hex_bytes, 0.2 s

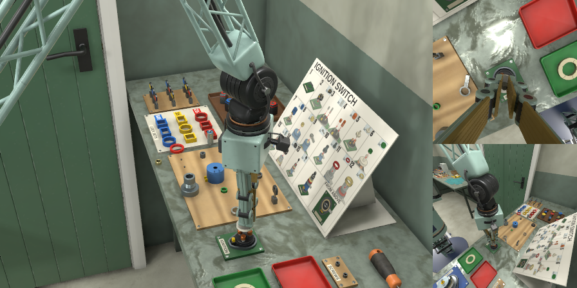R 56 853 998, 0 100 0, -31 0 -95, 10. Base. Camera 938, -1 55 83, 100 2 0

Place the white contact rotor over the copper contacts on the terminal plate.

7FF801834800800800F3F800800800
